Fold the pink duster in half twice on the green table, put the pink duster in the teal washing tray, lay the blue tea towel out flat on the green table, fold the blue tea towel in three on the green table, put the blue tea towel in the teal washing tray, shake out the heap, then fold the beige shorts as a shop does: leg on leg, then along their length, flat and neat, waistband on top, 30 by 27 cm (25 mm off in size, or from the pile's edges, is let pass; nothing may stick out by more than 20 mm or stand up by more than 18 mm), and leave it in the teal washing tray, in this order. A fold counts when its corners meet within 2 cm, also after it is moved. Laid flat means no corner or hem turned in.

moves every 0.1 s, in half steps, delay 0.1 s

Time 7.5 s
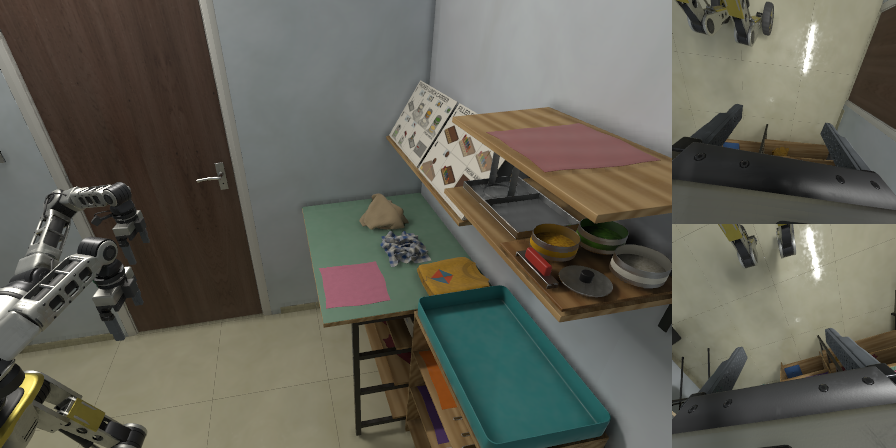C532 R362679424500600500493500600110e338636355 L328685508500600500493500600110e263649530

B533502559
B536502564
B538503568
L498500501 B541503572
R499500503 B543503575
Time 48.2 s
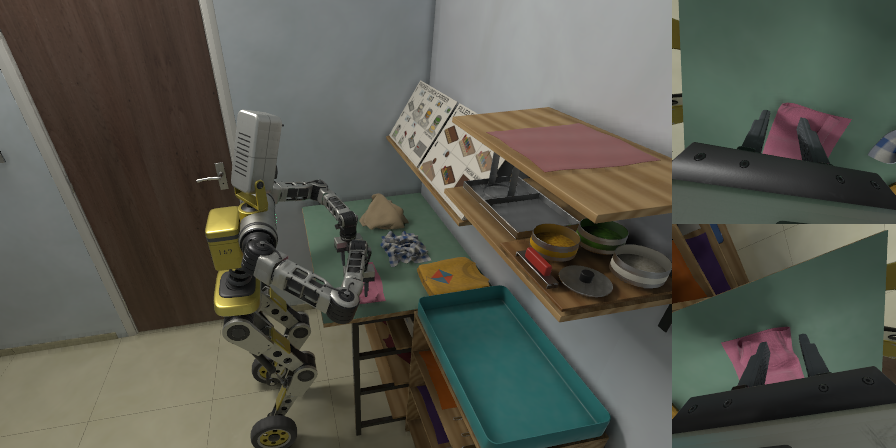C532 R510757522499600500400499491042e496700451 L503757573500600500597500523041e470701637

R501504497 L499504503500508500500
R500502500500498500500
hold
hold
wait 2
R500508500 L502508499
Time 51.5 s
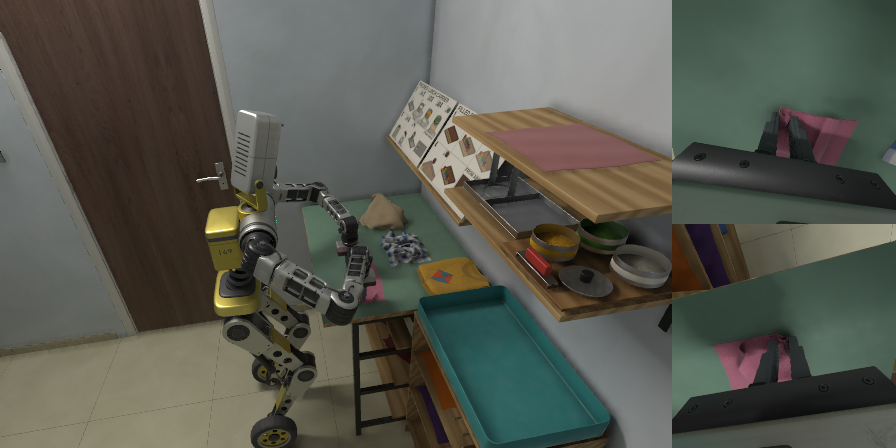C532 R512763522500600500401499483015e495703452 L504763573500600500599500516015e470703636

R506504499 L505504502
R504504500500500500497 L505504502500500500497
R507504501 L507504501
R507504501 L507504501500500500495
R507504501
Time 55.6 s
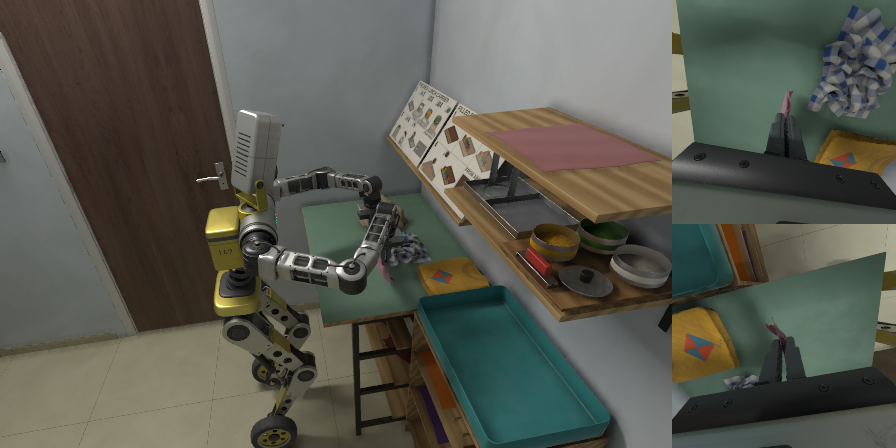C532 R535722526500600500401500483007e504684463 L528722577500600500599500516002e479683629

hold
hold
hold
hold
hold
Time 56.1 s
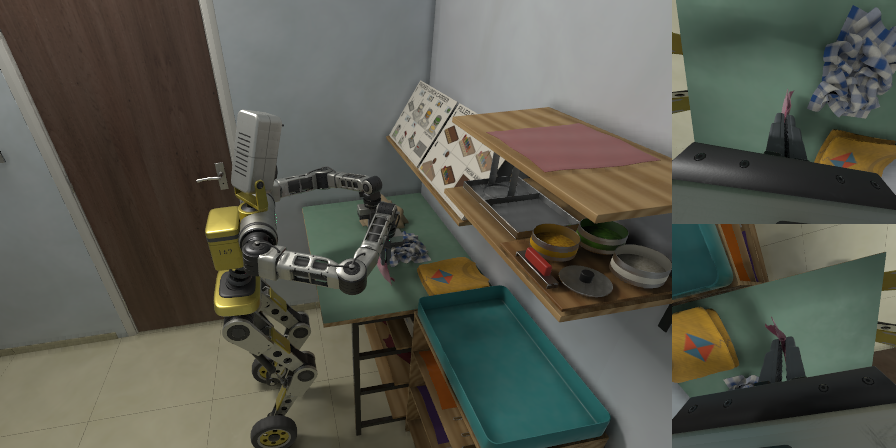C532 R535722526500600500401500483007e504684463 L528722577500600500599500516002e479683629

hold
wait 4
R492500497 L494500501e498492505
R484500494e497494488 L485500500
R477500492e495496483 L474500500
R470500491e492492477 L467500499
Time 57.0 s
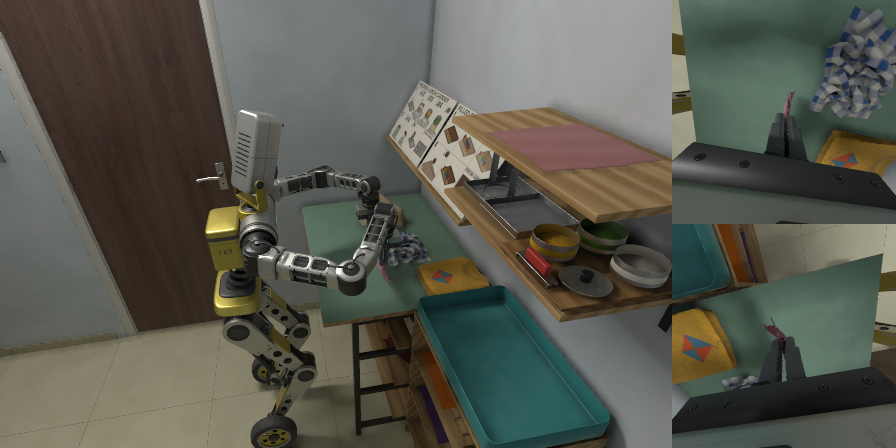C532 R533722525500600500401500483007e503683462 L525722577500600500599500516002e479682630

R467502490e493484473 L464500498
R467500490e491486475 L465500500e490496517
R474498491 L474500500e491488515
R484498494 L483498501e495482509
hold
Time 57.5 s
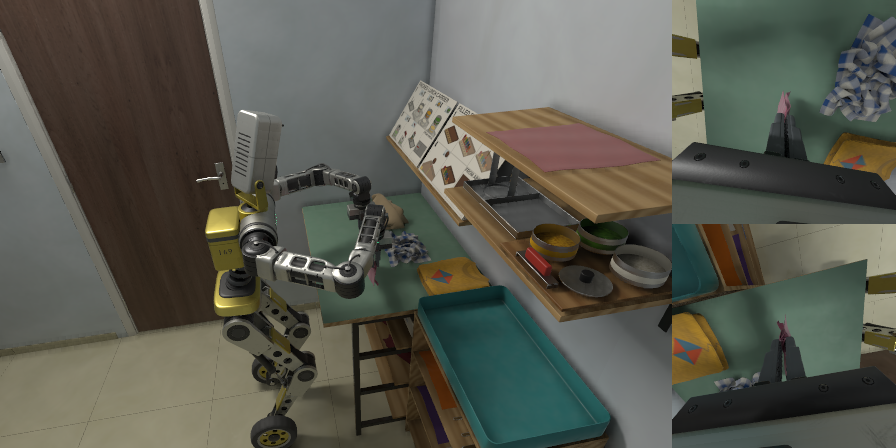C532 R525722523500600500401500483008e501681456 L517722577500600500599500516002e476681634

R499500498
hold
hold
R528490505 L528490505
R544484507 L545484509
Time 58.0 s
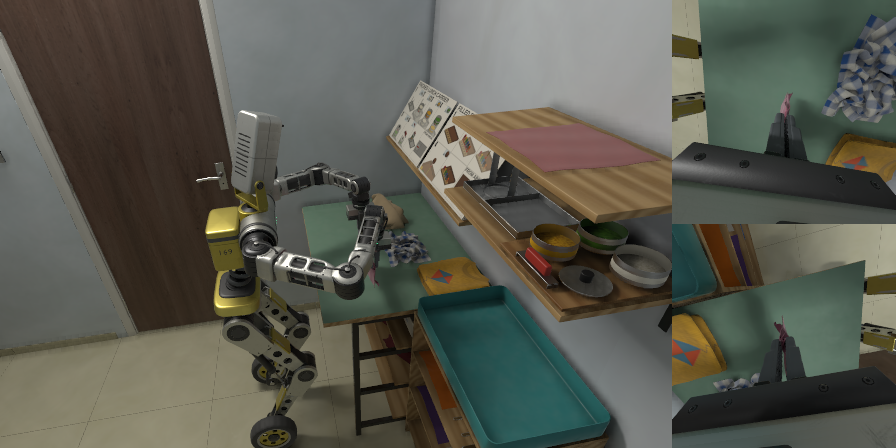C532 R525722523500600500401499483008e501681456 L517722577500600500599500516002e476680635

R497496499 L496496500
R448510490 L446510491
R485502496 L487502499
R546490506 L547490508
R514500503 L514500503
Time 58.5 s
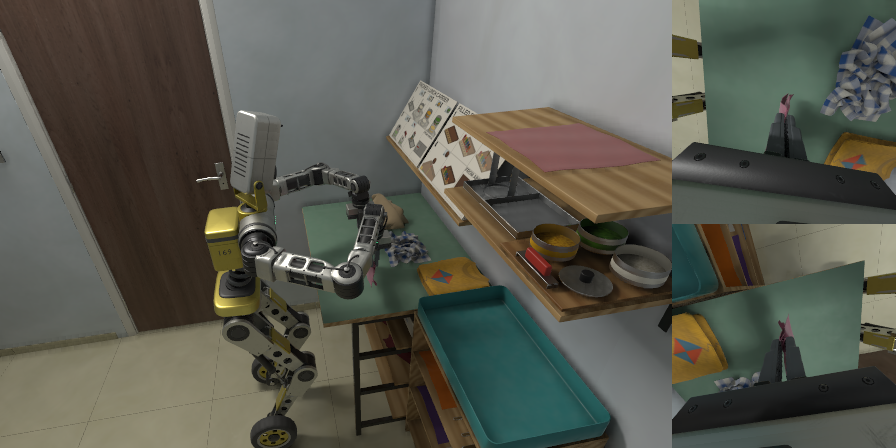C532 R526721523500600500401500483008e501681456 L518721577500600500599500516002e476680635

R450512491e489502474 L448512492e486504523
R457510490 L456510495
R502504499 L503504501
R519504503 L519504503
L507500501
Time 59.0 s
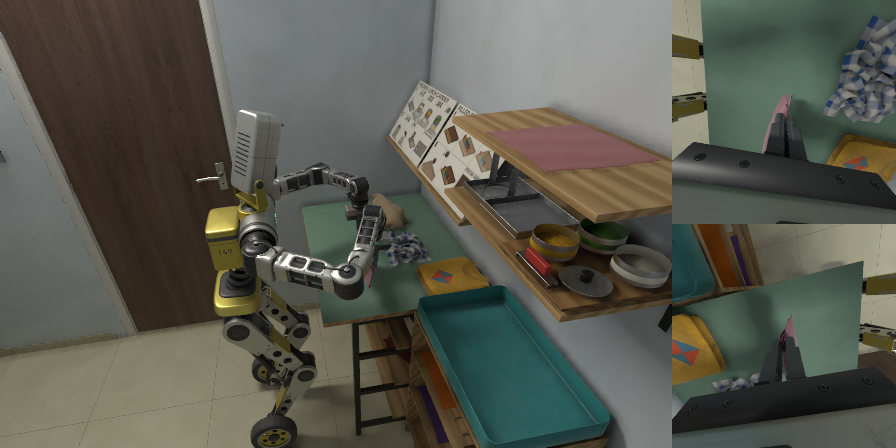C532 R524722522500600500401500484008e501681455 L516722577500600500599500516002e475680635

hold
R500500500
hold
hold
hold
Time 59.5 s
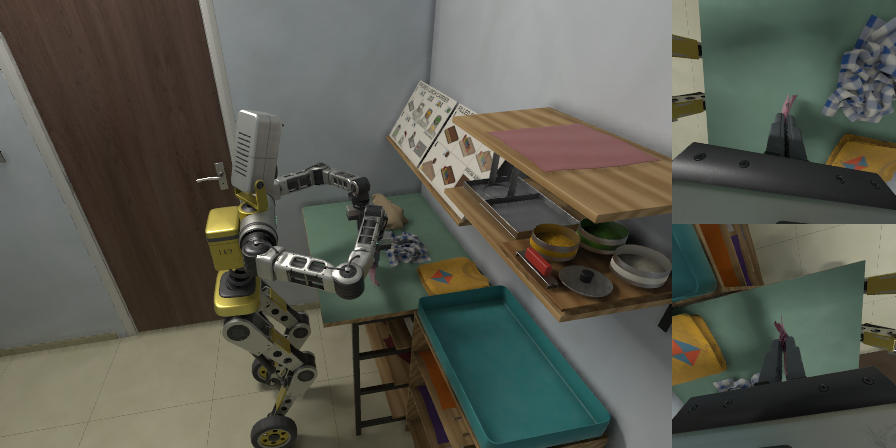C532 R525722522500600500401500483008e501681456 L516722577500600500599500516002e476680635

hold
hold
hold
hold
hold
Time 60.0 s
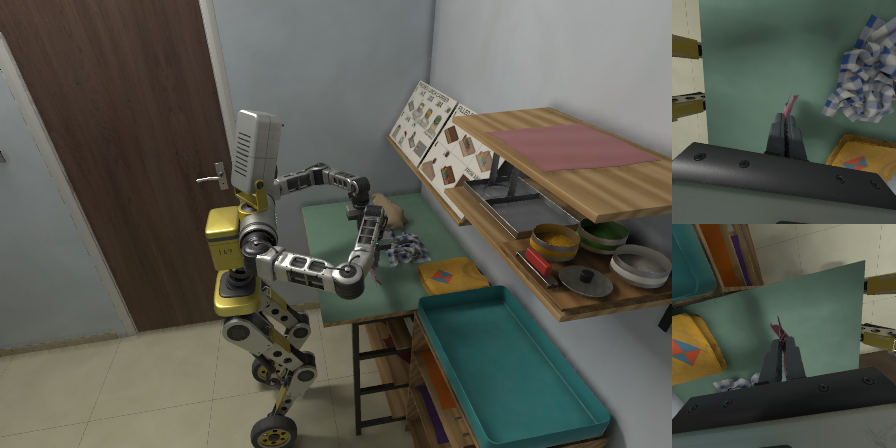C532 R524722522500600500401500483008e501681456 L516722577500600500599500516002e476680635

hold
hold
hold
hold
hold
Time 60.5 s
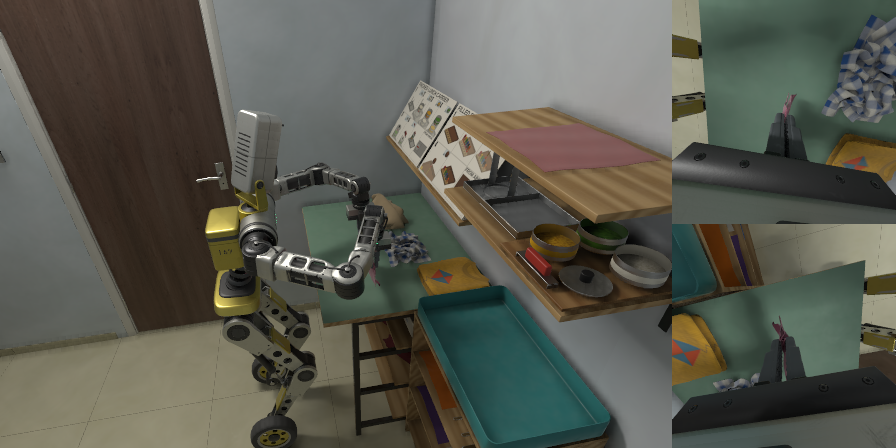C532 R524722522500600500401500483008e501681456 L516722577500600500599500516002e476680635

hold
hold
hold
hold
hold
